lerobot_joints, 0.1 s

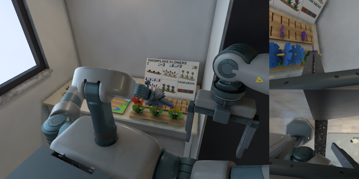R joints 6 122 59 140 -21 95 -109, 185 -277 421, 0 0 -100, 0 -100 0, 128. L joints 89 33 -99 115 -139 47 124, 673 -17 145, 58 -53 -62, 10 -70 70, 3. Torso joints 611. Base. Camera -216 -247 845, 74 40 -54, 44 -89 -5
{"right_j1.pos": 5.7, "right_j2.pos": 122.3, "right_j3.pos": 58.7, "right_j4.pos": 139.8, "right_j5.pos": -20.7, "right_j6.pos": 95.2, "right_j7.pos": -109.2, "right_grip.pos": 100, "left_j1.pos": 89.2, "left_j2.pos": 33.1, "left_j3.pos": -98.8, "left_j4.pos": 115.4, "left_j5.pos": -138.6, "left_j6.pos": 46.9, "left_j7.pos": 124.1, "left_grip.pos": 3, "t1.pos": 611.4, "forward.pos": 0.0, "left.pos": 0.0, "turn_left.pos": 0.0}

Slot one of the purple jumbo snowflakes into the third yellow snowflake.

{"right_j1.pos": 5.7, "right_j2.pos": 122.3, "right_j3.pos": 58.7, "right_j4.pos": 139.8, "right_j5.pos": -20.7, "right_j6.pos": 95.2, "right_j7.pos": -109.2, "right_grip.pos": 100, "left_j1.pos": 87.3, "left_j2.pos": 32.5, "left_j3.pos": -97.6, "left_j4.pos": 117.1, "left_j5.pos": -143.9, "left_j6.pos": 51.0, "left_j7.pos": 127.6, "left_grip.pos": 0, "t1.pos": 611.3, "forward.pos": 0.0, "left.pos": 0.0, "turn_left.pos": 0.0}
